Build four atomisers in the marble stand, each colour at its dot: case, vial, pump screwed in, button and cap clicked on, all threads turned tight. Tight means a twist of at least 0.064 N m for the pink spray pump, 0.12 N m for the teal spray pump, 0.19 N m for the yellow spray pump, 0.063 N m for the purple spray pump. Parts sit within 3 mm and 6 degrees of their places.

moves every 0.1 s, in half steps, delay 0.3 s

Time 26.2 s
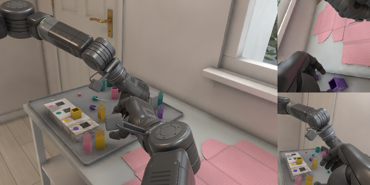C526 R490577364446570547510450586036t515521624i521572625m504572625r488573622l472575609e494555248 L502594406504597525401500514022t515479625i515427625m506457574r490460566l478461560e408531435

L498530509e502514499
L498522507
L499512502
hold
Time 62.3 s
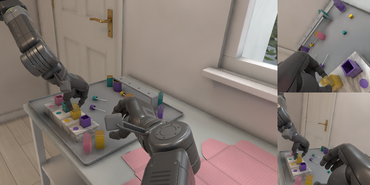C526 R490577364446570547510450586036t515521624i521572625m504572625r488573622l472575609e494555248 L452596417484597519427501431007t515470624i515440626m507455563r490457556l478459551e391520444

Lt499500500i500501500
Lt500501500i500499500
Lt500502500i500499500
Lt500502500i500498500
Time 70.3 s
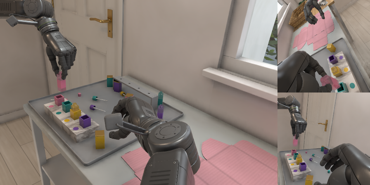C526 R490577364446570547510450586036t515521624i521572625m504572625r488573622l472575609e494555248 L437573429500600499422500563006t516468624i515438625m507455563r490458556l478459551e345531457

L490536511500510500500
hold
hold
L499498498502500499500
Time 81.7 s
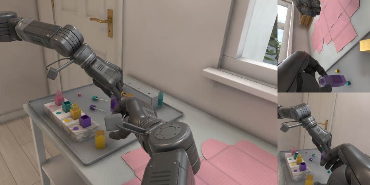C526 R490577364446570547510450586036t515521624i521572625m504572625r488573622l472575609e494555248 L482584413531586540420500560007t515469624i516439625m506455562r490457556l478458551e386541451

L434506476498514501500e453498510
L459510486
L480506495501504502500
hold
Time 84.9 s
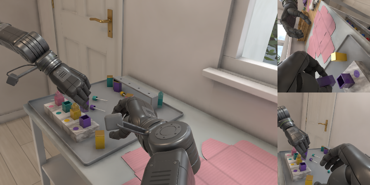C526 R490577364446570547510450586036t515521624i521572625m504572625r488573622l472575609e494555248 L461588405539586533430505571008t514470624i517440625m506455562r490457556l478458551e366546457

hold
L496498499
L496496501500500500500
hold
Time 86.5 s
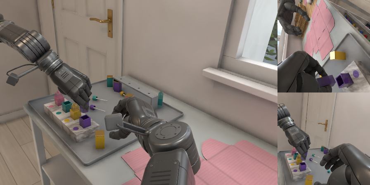C526 R490577364446570547510450586036t515521624i521572625m504572625r488573622l472575609e494555248 L462589405533587537425500566008t514470624i517440625m506455562r490457556l478458551e370543456

L498528499
L498522501
L498516501
Lt506486496
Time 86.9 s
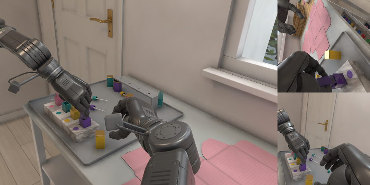C526 R490577364446570547510450586036t515521624i521572625m504572625r488573622l472575609e494555248 L462595405533587537425500566008t514470624i517440625m506455562r490457556l478458551e370547456

hold
L496506499
hold
hold
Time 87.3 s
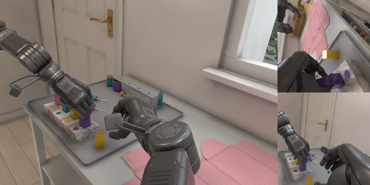C526 R490577364446570547510450586036t515521624i521572625m504572625r488573622l472575609e494555248 L462597405533587537425500567007t512470624i516440625m506455562r490457556l478458551e370549456

L496492499
L496480499t507486496i501512496
L496468499
L496460499
L496458501
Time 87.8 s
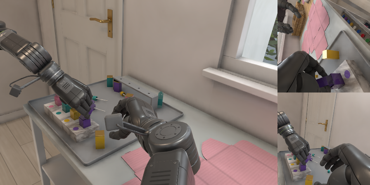C526 R490577364446570546510450586036t515521624i521572625m504572625r488573622l472575609e494555248 L462597405533587537425500566007t512470624i516440625m506455562r490457556l478458551e370549456

L498464501502500499500e504472499
L498478499511500495500t500486496i502513496
L495494495521498492500
L492504494528498490500
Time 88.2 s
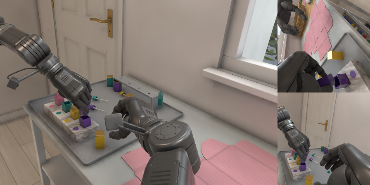C526 R490577364446570547510450586036t515521624i521572625m504572625r488573622l472575609e494555248 L461591405533587537425500567008t517470624i516440625m506455562r490457556l478458551e370545456

L492506494530498490500
L492506494530500490500
L493506496528500490500
L495502497519500493500t500487496
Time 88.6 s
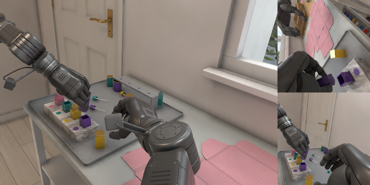C526 R490577364446570547510450586036t515521624i521572625m504572625r488573622l472575609e494555248 L461588405536581547425495566007t516469624i515439625m506455562r490457556l478458551e373543455

hold
hold
hold
L496500501503500497500
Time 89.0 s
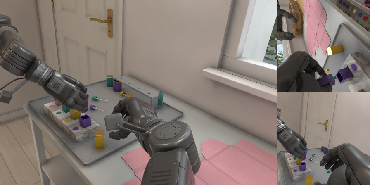C526 R490577364446570547510450586036t515521624i521572625m504572625r488573622l472575609e494555248 L461589405540569560424488564007t516469624i515439625m506455562r490457556l478458551e377545454

L498500501509500496500
L498502501
L498504501t500487496i502514495
L496508501
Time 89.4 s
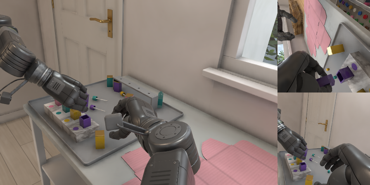C526 R490577364446570547510450586036t515521624i521572625m504572625r488573622l472575609e494555248 L461589405540568561424488564007t515469624i515439625m506455562r490457556l478458551e377545454

L496510501
L498516499
L498522499
L498528499
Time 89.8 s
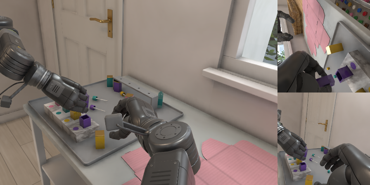C526 R490577364446570547510450586036t515521624i521572625m504572625r488573622l472575609e494555248 L461590405541565563424487563007t514469624i515439625m506455562r490457556l478458551e378546454

L498528501e500516500
L498528501e500514500
L496530501
L494532502t507488497
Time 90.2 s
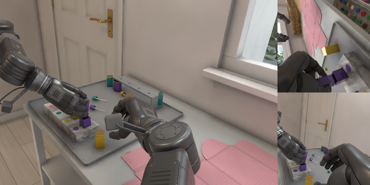C526 R490577364446570547510450586036t515521624i521572625m504572625r488573622l472575609e494555248 L461595405541565563424487563007t514469624i516440625m506455562r490457556l478458551e378549453

L494524502
L492522502
L492522502
hold
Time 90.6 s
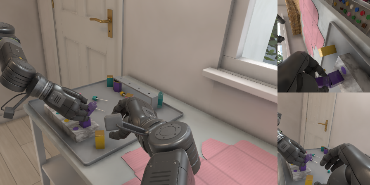C526 R490577364446570547510450586036t515521624i521572625m504572625r488573622l472575609e494555248 L461598405543564564424488563006t507468623i516440625m506455562r490457556l478458551e378551453

hold
L490502503t509487497
L490482503
L493464504
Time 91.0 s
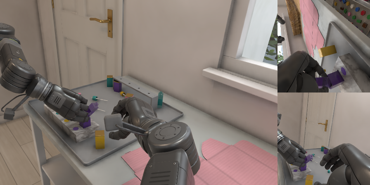C526 R490577364446570547510450586036t515521624i521572625m504572625r488573622l472575609e494555248 L462598404543564564424488564007t507469623i516441625m506455562r490457556l478458551e379552453

L495456503500500500500
L492470500506502492500t502486496
L489496497513504488500
L489508499511504489500
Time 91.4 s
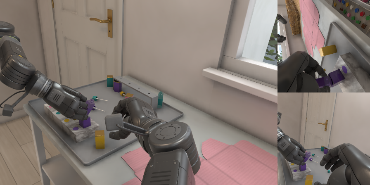C526 R490578365446570546510450586036t515521624i521572625m504572625r488573622l472575609e495555248 L461596405541565563424487563007t512470624i516440625m506455562r490457556l478458551e378550454

Lt501486496
hold
hold
hold
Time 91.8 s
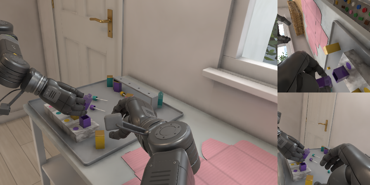C526 R490577364446570547510450586036t515521624i521572625m504572625r488573622l472575609e494555248 L460593405546559566424488564007t511470624i516440625m506455562r490457556l478458551e377550454

hold
L498480499t501487497e504480501
L498466499
L501474498501500498500
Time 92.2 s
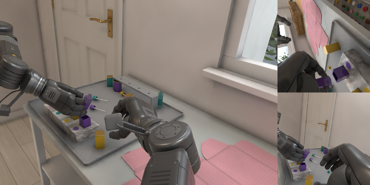C526 R490577364446570547510450586036t515521624i521572625m504572625r488573622l472575609e494555248 L460593405547558566424488564007t510470624i516440625m506455562r490457556l478458551e377550454

L503496495501500496500
L501506496
hold
hold
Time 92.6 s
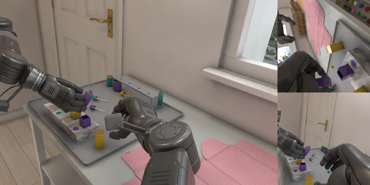C526 R490577364446570547510450586036t515521624i521572625m504572625r488573622l472575609e494555248 L460589405547558566424488564007t508470624i516441625m506455562r490457556l478458551e377547454

L498502501498498501500
L499506502496498501500
L499508502
L499506502498500501500
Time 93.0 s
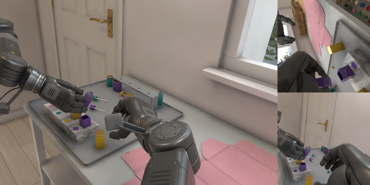C526 R490577364446570547510450586036t515521624i521572625m504572625r488573622l472575609e494555248 L460590404548557567424489564007t508470624i516441625m506455562r490457556l478458551e378548454

L498506501
L498508501
L498516499
L498524499t502487496i502513496
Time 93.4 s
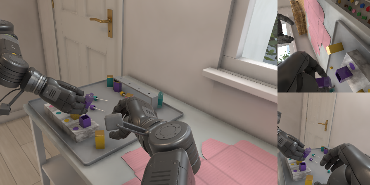C526 R490577364446570547510450586036t515521624i521572625m504572625r488573622l472575609e494555248 L460591404547559566424490564007t508470624i516441625m506455562r490457556l478458551e378549454

L498528499
L496528501
L496528501
L496528501
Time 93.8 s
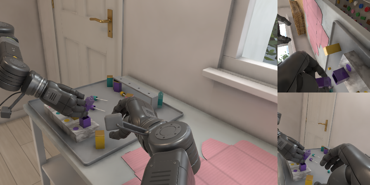C526 R490577364446570547510450586036t515521624i521572625m504572625r488573622l472575609e494555248 L460595404547559566424490564007t508469624i516441625m506455562r490457556l478458551e378552454

L496534501
L494536502t510486497i502511496
hold
L493536504
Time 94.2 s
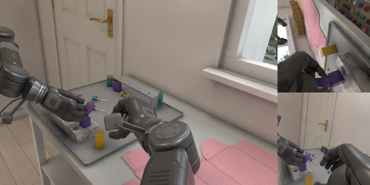C526 R490577364446570547510450586036t515521624i521572625m504572625r488573622l472575609e494555248 L461597404549557566424491564007t506470623i516442625m506455562r490457556l478458551e377555453

Le502502499
hold
hold
hold
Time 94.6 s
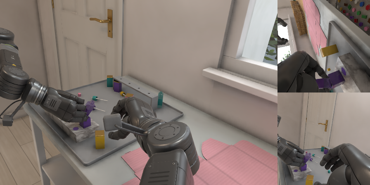C526 R490577364446570547510450586036t515521624i521572625m504572625r488573622l472575609e495555248 L461598404550556566424492564008t507472624i516444624m506455562r490457556l478458551e377556453

L493528504
L493522504
L493516504
L493510504
L494504502
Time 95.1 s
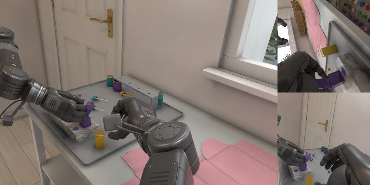C526 R490577364446570547510450586036t515521624i521572625m504572625r488573622l472575609e495555248 L461598404550556566424492564008t507472624i516444624m506455562r490457556l478458551e377555453

L494496502
L494488502
L496480501
L498474501
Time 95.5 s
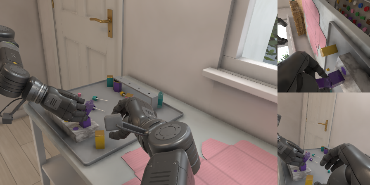C526 R490577364446570547510450586036t515521624i521572625m504572625r488573622l472575609e495555248 L461597404548558566424491564008t508471624i516442624m506455562r490457556l478458551e378554453

L498470501t502485496
L498470501
L496474501
L498482499
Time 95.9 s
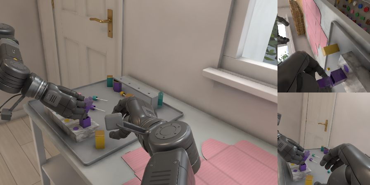C526 R490577364446570547510450586036t515521624i521572625m504572625r488573622l472575609e495555248 L460595404547559566424490564008t512472624i516442625m506455562r490457556l478458551e378552454

hold
hold
hold
L492502492503502489500t501485496
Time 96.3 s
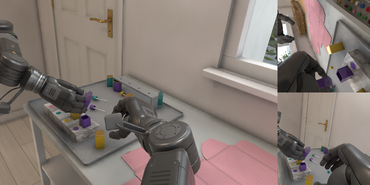C526 R490577364446570547510450586036t515521624i521572625m504572625r488573622l472575609e494555248 L460590405547559566424490564008t511471624i516442625m506455562r490457556l478458551e378549454

L487504481507506478500
L480512472508508467500
L480516470509510463500e482566494
L480526472510510460500e473576491
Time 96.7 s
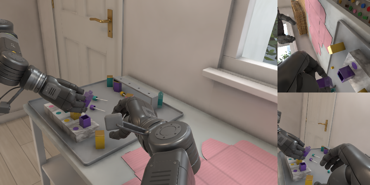C526 R490577364446570547510450586036t515521624i521572625m504572625r488573622l472575609e494555248 L460590404548557566424491564008t511471624i516442625m506455562r490457556l478458551e378549454

L484532477510510460500e466578488
L486538485509508463500e460574488
L490540492508508469500
L493534498507506478500
